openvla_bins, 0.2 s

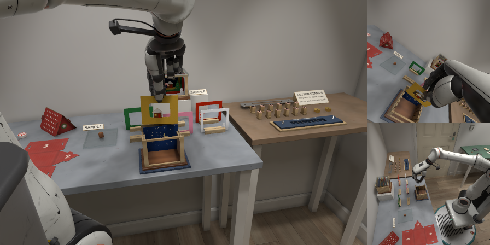R -73 -82 727, 1 88 48, -19 -47 86, 0, tips 22 56 176, 33 75 177, 8 73 178, -14 60 80, -31 59 72. Base. Camera 450, -2 -90 -43

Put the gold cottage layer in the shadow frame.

127 133 130 130 120 121 1 128 128 128 128 128 128 128 128 128 128 128 128 128 128 128 128 128 128
